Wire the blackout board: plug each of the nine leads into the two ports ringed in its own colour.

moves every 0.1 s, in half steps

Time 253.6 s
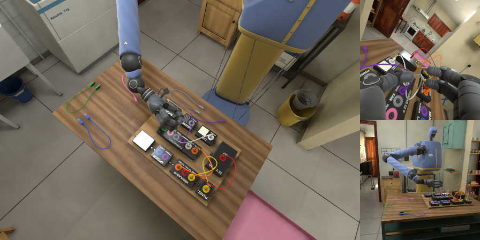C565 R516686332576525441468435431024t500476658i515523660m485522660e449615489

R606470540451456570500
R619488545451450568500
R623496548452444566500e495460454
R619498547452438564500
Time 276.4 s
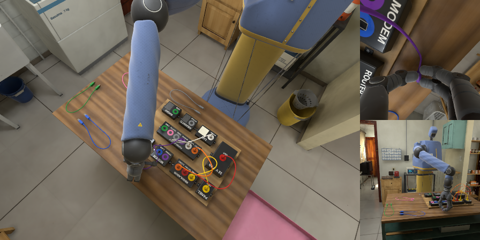C565 R465728291489599502486500401002t500485661i515508662m485510662e485599390

R504506503
R504506501
R502506500
R502504500
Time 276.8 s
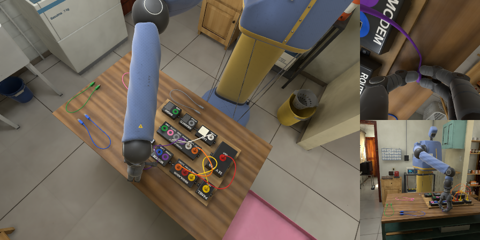C565 R465730291489599502486500401002t500485661i515508662m485510662e485600390

R504496503
Rt500519487i500486490m500484490
hold
R502496500
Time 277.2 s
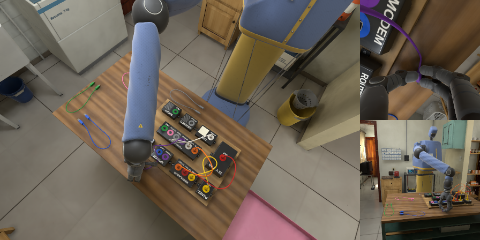C565 R465730291489599502486500401002t500485661i515508662m485510662e485600390

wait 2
Rt500518488i500487491
Rt500509495i500493496m500492496
Rt500499500i500501500m500499500
Rt500498500i500502500m500502500
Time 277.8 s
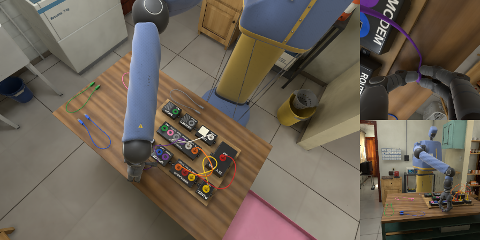C565 R465730291489599502486500401002t500485661i515508662m485510662e485600390

Rt500497500i500503500m500503500
Rt500496500i500504500m500505500
Rt500492499i500510499m500509499
Rt500489499i500514499m500512499
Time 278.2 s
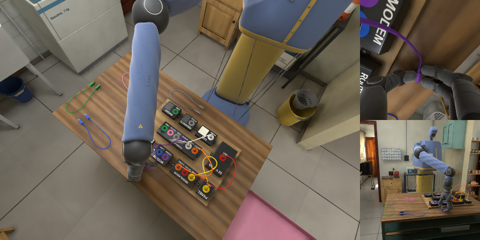C565 R465730291489599502486500401012t500480661i515513662m485515662e485600390

Rt500492498m500510498
Ri500507499m500506499
Rt500501499i500502499m500502499
hold
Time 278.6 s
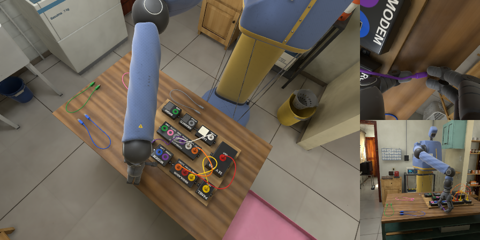C565 R465730291489599502486500401029t500472659i515524660m485524660e485600390

hold
Rt500501500
hold
R502494502
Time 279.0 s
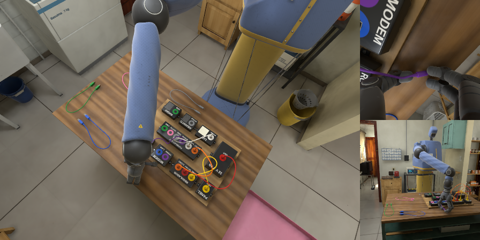C565 R465730291489599502486500401028t500474659i515524660m485524660e485600390

hold
hold
R504496503
R504492503
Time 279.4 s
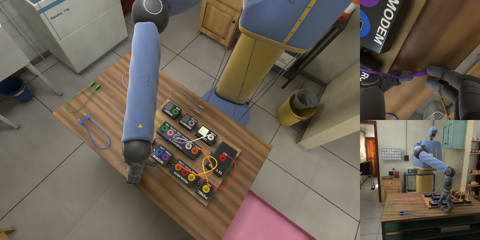C565 R465729291489599502486500401028t500474659i515524660m485524660e485600390

R502486502
R495474503
R485464505
R476458505
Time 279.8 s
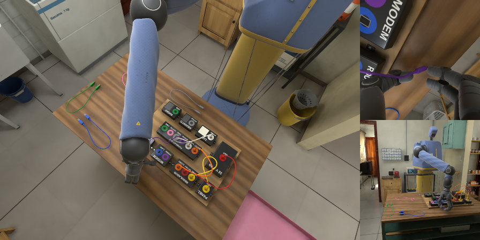C565 R463725291489599502486500401028t500474659i515524660m485524660e484598391

R470454506
R473460505
R478472506
R489484504
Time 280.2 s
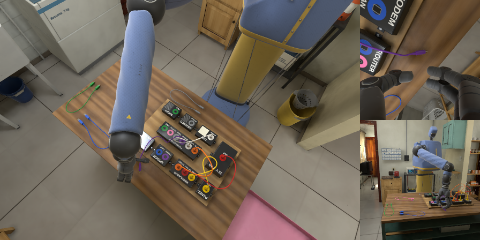C565 R457718292489599502486500401027t500474659i515524660m485524660e482594392

R498490502
R502494502
hold
hold
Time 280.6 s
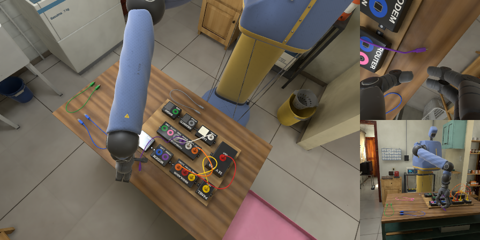C565 R456717292489599502486500401027t500474659i515524660m485524660e482594393

hold
hold
R504496501
R504496499
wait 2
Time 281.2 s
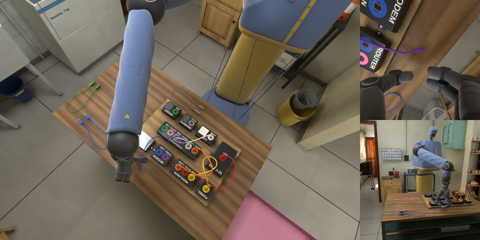C565 R456717292489599502486500401027t500474659i515524660m485524660e482594392

R504496503500498500500t500501500i500499500m500499500
R506496501500490500500t500502499i500498499m500498499
R509496498502476498500t500507497i500495498m500495498
R515496495505454497500t500503499i500498499m500498499
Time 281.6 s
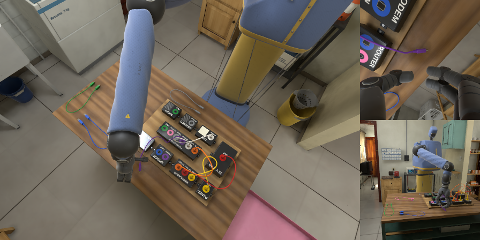C565 R457717292489599502495501400023t500476658i515522659m485522659e482593392

R520496492505436495500t500506497i500495498m500495498e520488480
R527496489506422493500t500497502i500502501m500501501
R529494486506414493500
R532496484504410493500
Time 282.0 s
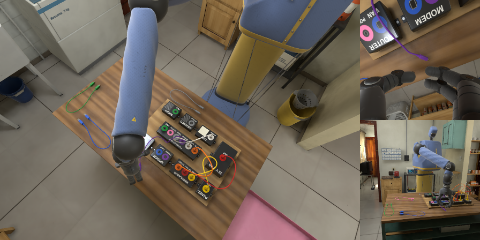C565 R461717289493600501540504409019t500479657i515520659m485520659e485589389

R531496486503412495500m500502501
R531498488503412495500e528486471
R527496489501416494500
R520494492501430494500e519504479
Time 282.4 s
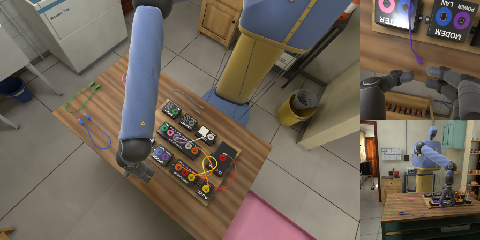C565 R467717286497600500587503452024t500476659i515522660m485522660e488584386

R515496495501446496500e513524486
R511498498500470498500e508532489
R506498501500486500500e507530495
hold
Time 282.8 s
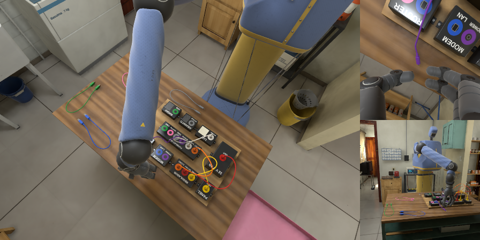C565 R469717285500600500599500484024t500476659i515522660m485523660e488587385

hold
hold
hold
hold
R502508511498504500500
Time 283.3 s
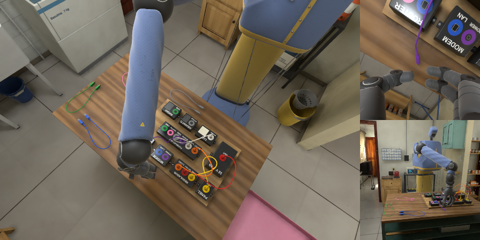C565 R469717285500600500599501484024t500476659i515522660m485523660e488587386

R502520521496508501500
R499526533494512501500
R501522537492516500500
R501522535492514500500
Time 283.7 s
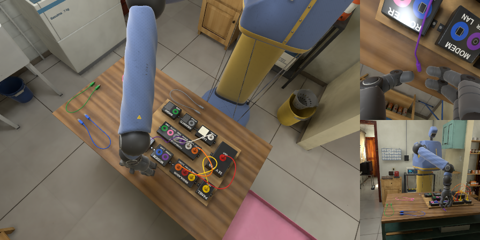C565 R469721289499600497597500478024t500476659i515522660m485523660e481589394

R503522525494510501500
R503522513
R503520505
R504516501
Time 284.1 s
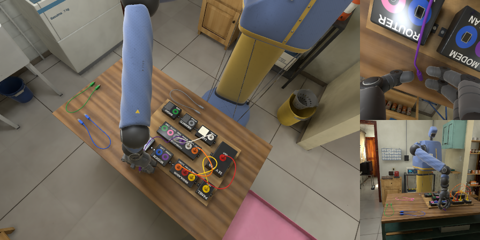C565 R469727293498600494596500472024t500476659i515522660m485523660e477592398

R504512501
R502506502
R502502502
hold
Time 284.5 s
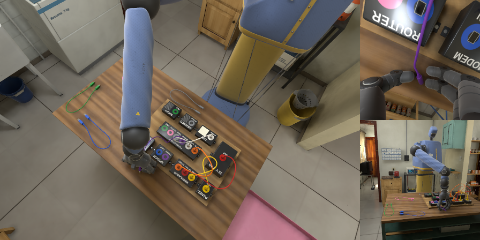C565 R469730293498600494596500472024t500476659i515522660m485523660e478594398

hold
R504496501
hold
Rt500505500i500496501m500496500
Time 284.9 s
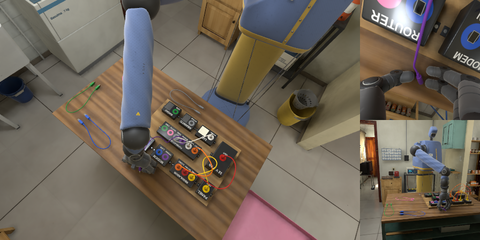C565 R469730293498600494596500472024t500476659i515522660m485523660e478594397

Rt500506500m500495500
Ri500495500m500495500
Rt500504500i500495500m500495500
Ri500495500m500495500
